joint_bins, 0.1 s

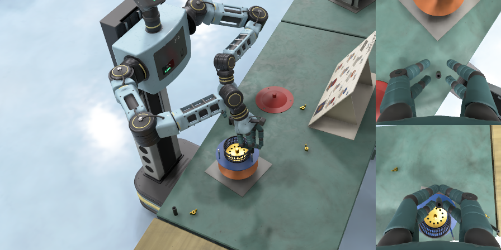R joints 91 40 -84 96 -108 83 -35, 580 -151 1017, 40 0 -92, 4 -100 1, 0, tips 18 -5 131, 19 8 130, -19 16 131, -19 -13 131. L joints 64 45 -85 135 -128 75 -51, 352 35 893, 25 -32 -91, -79 -62 0, 30, tips 19 23 131, 19 -23 131, -19 -23 131, -19 23 131. Torso joints 693. Base. Camera 1097 -1034 2292, -46 49 -74, 81 57 -13

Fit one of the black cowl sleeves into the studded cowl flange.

125 128 127 129 126 125 129 0 128 128 128 128 128 128 128 128 128 128 128 128 128 128 128 128 128 128 128 69 128 128 128 128 128 128 128 128 128 128 128 128 128 128 128 128
